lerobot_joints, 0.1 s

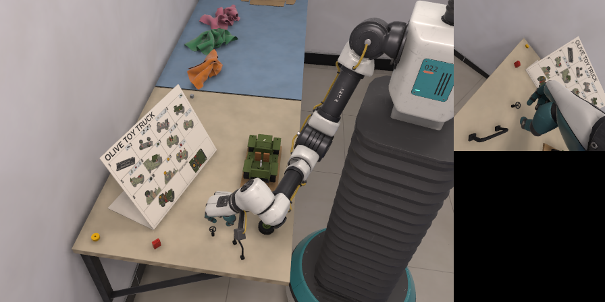R joints 18 13 77 -27 -97 67, 424 -436 889, -24 -4 -97, 18 -98 0, 16, tips 15 25 124, 15 68 125, 6 43 74, -10 40 66, -22 39 60. Torso joints 448. Base. Camera 1055 -108 1877, -64 -31 -70, -43 90 -1
{"j1.pos": 18.2, "j2.pos": 13.0, "j3.pos": 77.4, "j4.pos": -27.0, "j5.pos": -97.4, "j6.pos": 67.3, "grip.pos": 17, "thumb_x.pos": 15.1, "thumb_y.pos": 24.8, "thumb_z.pos": 124.0, "index_x.pos": 15.4, "index_y.pos": 68.3, "index_z.pos": 124.7, "middle_x.pos": 6.4, "middle_y.pos": 43.4, "middle_z.pos": 74.1, "ring_x.pos": -10.3, "ring_y.pos": 40.4, "ring_z.pos": 65.8, "little_x.pos": -21.6, "little_y.pos": 38.6, "little_z.pos": 59.6, "t1.pos": 448.1, "forward.pos": 0.0, "left.pos": 0.0, "turn_left.pos": 0.0}

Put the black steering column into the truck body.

{"j1.pos": 22.5, "j2.pos": 15.2, "j3.pos": 66.8, "j4.pos": -25.4, "j5.pos": -99.1, "j6.pos": 73.5, "grip.pos": 20, "thumb_x.pos": 14.9, "thumb_y.pos": 21.9, "thumb_z.pos": 124.4, "index_x.pos": 15.1, "index_y.pos": 71.1, "index_z.pos": 124.7, "middle_x.pos": 6.4, "middle_y.pos": 43.4, "middle_z.pos": 74.8, "ring_x.pos": -10.3, "ring_y.pos": 40.8, "ring_z.pos": 66.0, "little_x.pos": -21.3, "little_y.pos": 38.4, "little_z.pos": 59.8, "t1.pos": 448.1, "forward.pos": 0.0, "left.pos": 0.1, "turn_left.pos": 0.0}
